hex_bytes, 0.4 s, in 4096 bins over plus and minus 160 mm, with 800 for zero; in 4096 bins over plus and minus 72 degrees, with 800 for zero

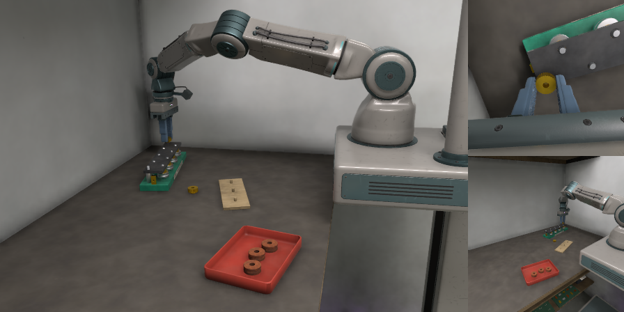R -231 375 1383, 0 100 1, -28 1 -96, 26. Base. Camera 1252, -1 31 95, 100 3 0

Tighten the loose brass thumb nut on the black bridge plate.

7FF8007F58027FD809A5F800800800
